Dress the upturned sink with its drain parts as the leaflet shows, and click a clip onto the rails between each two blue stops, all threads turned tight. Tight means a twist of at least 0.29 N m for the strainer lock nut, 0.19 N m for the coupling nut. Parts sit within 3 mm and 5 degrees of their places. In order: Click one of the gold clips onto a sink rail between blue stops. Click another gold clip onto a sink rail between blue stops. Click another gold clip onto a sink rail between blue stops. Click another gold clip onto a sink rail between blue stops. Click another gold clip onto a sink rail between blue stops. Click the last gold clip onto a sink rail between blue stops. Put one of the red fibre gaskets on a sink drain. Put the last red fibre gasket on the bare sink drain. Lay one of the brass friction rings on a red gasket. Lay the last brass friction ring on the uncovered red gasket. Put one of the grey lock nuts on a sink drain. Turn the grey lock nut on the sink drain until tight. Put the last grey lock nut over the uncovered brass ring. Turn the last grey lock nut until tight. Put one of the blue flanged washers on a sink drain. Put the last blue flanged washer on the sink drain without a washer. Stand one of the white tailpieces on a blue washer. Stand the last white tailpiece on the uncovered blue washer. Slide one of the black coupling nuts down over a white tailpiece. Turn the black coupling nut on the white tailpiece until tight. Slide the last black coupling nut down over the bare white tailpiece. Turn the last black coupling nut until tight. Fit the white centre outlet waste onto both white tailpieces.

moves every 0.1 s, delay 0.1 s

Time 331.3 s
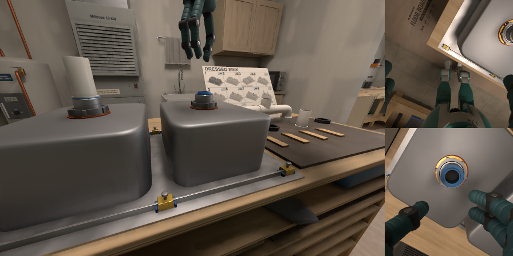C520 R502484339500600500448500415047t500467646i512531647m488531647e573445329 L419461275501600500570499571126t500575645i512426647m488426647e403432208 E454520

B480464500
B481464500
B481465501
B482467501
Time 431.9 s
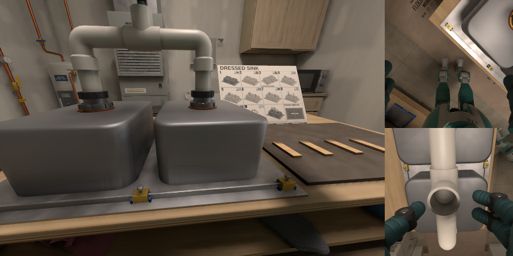C520 R471462328499600499512499401055t500463645i512535646m488535646e543425325 L419460275501600500570499571126t500575645i512426647m488426647e403431208 E454520

R504493462
R504496462
R504497467
R503498477
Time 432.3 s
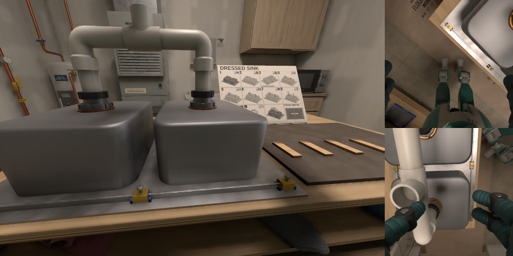C520 R472458313500600500512500401055t500463645i512535646m488535646e543421323 L419460275501600500570499571126t500575645i512426647m488426647e403431208 E454520

R502499486
R501499493
hold
hold
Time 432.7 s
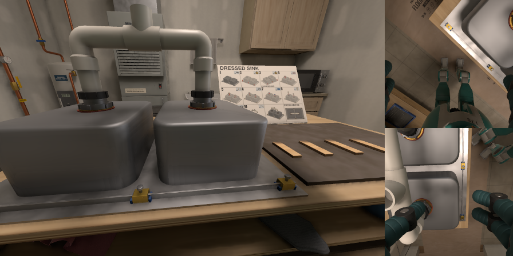C520 R473457305500600500512500401055t500463645i512535646m488535646e543420322 L419460275501600500570499571126t500575645i512426647m488426647e403431208 E454520

hold
hold
hold
hold
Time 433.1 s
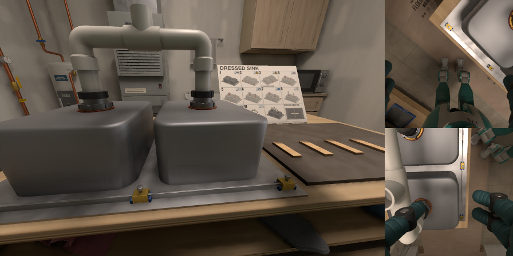C520 R473457305500600500512500401055t500463645i512535646m488535646e543420322 L419460275501600500570499571126t500575645i512426647m488426647e403431208 E454520

hold
hold
hold
hold
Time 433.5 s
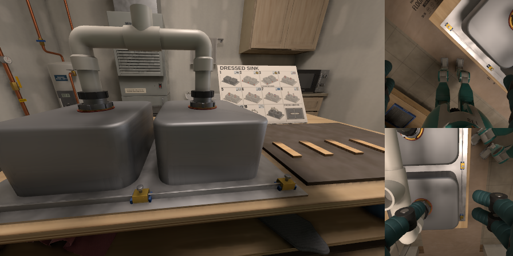C520 R473457305500600500512500401055t500463645i512535646m488535646e543420322 L419460275501600500570499571126t500575645i512426647m488426647e403431208 E454520

done
